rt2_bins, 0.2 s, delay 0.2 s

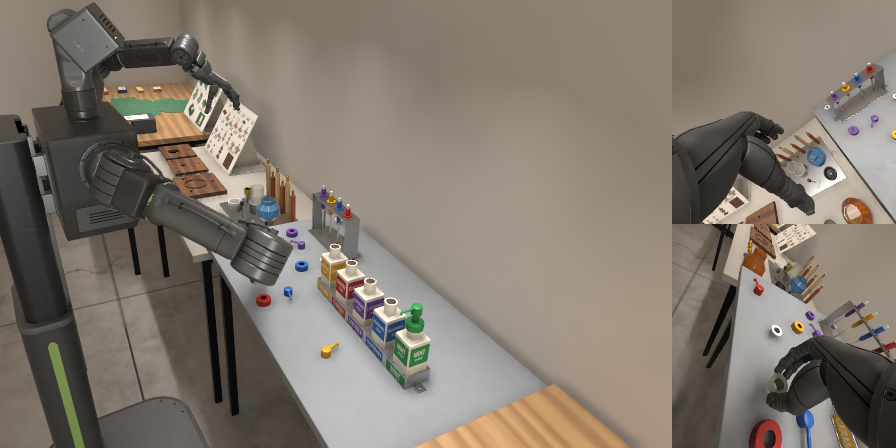R 393 -90 57, 0 -1 -100, 64 76 -1, 24, tips 13 19 105, 20 55 106, 5 57 105, -9 34 53, -18 34 48. L 482 303 415, 0 0 -100, -100 0 0, 81, tips 13 10 103, 18 -89 104, 3 -90 105, -11 -90 102, -24 -88 86. Base. Camera -93 -1189 829, 50 74 -45, 84 -55 4

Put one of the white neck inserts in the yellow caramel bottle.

0 152 115 148 123 132 128 225 128 128 128 128 128 128 128 128 128 128 128 128 128 128 128 128 128 128 128 128 128 0 128 128 128 128 128 128 128 128 128 128 128 128 128 128 128 128 128 128
